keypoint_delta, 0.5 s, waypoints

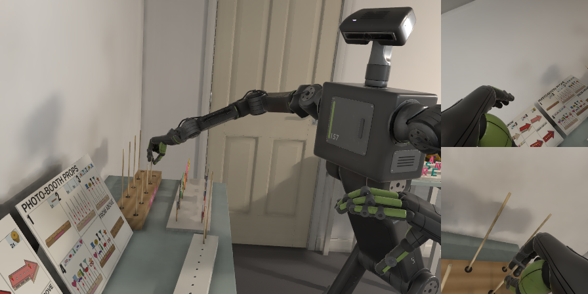R -247 460 1525, -32 95 2, -83 -29 47, 7, tips 15 32 124, 17 58 126, 4 50 122, -10 40 66, -22 38 59. L 246 264 551, -74 62 28, 58 79 -21, 96, tips 15 12 123, 21 -106 124, 4 -106 125, -13 -107 122, -28 -104 102. Base. Camera 1371, 2 24 97, 100 -8 0

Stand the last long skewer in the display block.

R500472500504502497497499501t500500500i500500500m500500500r500500500l500500500 L500500500 B500500500
